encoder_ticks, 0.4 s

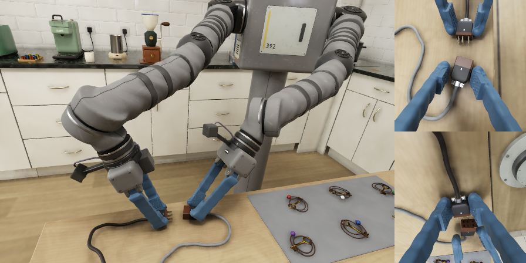R joints 73 10 80 23 -16 -117 -97, 657 -393 820, -5 38 -92, -98 -20 -2, 24. L joints 68 -23 -86 28 -115 47 -48, 636 -309 824, 30 -55 -78, -95 -18 -24, 31. Camera 1014 -329 1200, -90 2 -44, 0 100 6
2882,2163,2963,2308,1866,721,949,24,2822,1785,1072,2371,736,2579,1507,31

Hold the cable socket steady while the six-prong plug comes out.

2882,2164,2963,2307,1866,722,949,44,2822,1785,1072,2371,736,2580,1507,35
